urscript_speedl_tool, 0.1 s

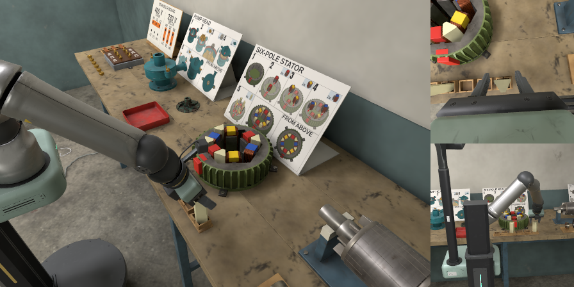R -45 560 498, 44 86 26, 52 0 -86, 56. Camera 656, -2 62 79, 100 3 0

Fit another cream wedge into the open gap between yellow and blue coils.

speedl(in_tool([0.000, 0.000, 0.000, 0.00, 0.00, 0.00]), a=5)
rq_move(218)
